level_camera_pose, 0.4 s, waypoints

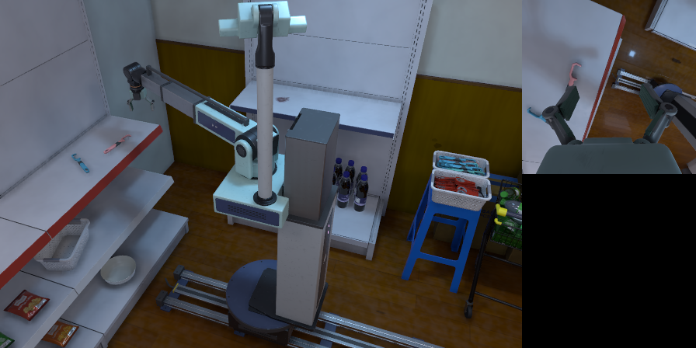R -617 1094 1992, 0 99 13, 100 0 2, 96. Base. Camera 1621, 0 60 80, 100 1 0
R346773748500599513600500502096 B500500500

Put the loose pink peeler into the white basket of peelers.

R310783721506599515593500463096
